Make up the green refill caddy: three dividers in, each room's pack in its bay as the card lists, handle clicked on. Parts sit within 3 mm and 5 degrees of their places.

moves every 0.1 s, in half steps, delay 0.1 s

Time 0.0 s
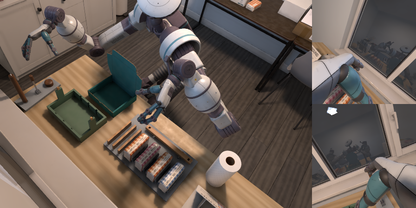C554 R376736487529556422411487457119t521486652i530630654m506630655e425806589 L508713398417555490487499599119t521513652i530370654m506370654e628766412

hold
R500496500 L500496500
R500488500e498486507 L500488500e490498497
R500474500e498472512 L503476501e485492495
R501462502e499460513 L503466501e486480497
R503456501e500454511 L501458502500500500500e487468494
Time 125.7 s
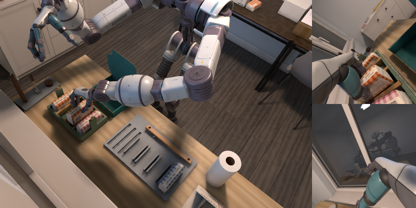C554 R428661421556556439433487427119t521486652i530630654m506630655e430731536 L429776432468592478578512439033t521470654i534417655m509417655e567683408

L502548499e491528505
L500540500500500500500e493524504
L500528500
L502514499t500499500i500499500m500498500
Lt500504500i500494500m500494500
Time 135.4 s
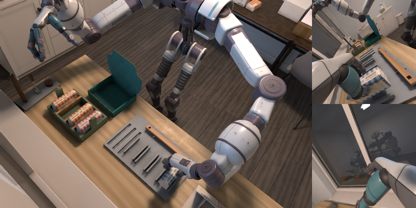C554 R428661421556556439433487427119t521486652i530630654m506630655e430731536 L553772350488599500580510440032t521470654i534417654m509417655e647690411

L420474558e491488496
L408474565e483490494
L406472566e474488490
L406474566e472490491
L408472565e466490489
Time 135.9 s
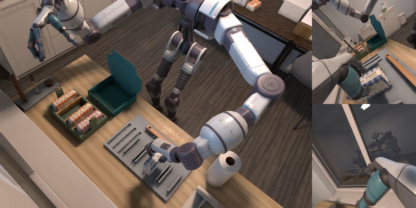C554 R428661421556556439433487427119t521486652i530630654m506630655e430731536 L529765366488599499580509440033t521470653i534417654m509417655e641686408

L406472566e461490487
L408472565e456490488
L407474568e448490485
L406468566501502502500e448486488
L407474568e440488487
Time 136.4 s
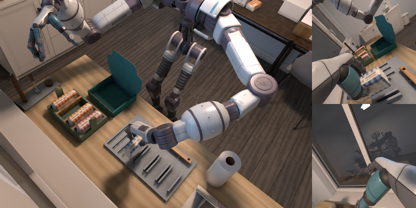C554 R428661421556556439433487427119t521486652i530630654m506630655e430731536 L506758381488599500580510440033t521470653i534417654m509417655e632684406

L408472565e439488488
L408474565e435486490
L408472565e432486492
L406470566e428482494
L407474568e425484496
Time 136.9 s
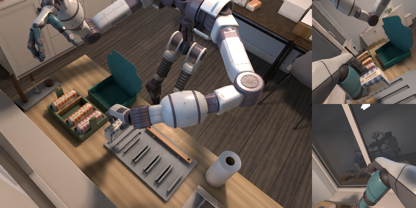C554 R428661421556556439433487427119t521486652i530630654m506630655e430731536 L479751400488599501579510440033t521470653i534417654m509417655e611679402

L406474566e424482499
L406472566e419482502
L406480566501502502500e416486506
L405490567e409490509
L406506566e407494513
